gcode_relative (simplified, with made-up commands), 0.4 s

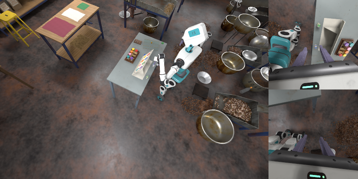R 293 -399 178, -1 0 -100, 0 -100 0, 57. L 261 377 357, 15 -26 -95, 87 50 0, 57. Base. Camera -118 1346 1615, 24 -35 -91, -72 -69 7

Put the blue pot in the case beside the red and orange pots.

M100 (base) 21.0 1.9 14.6
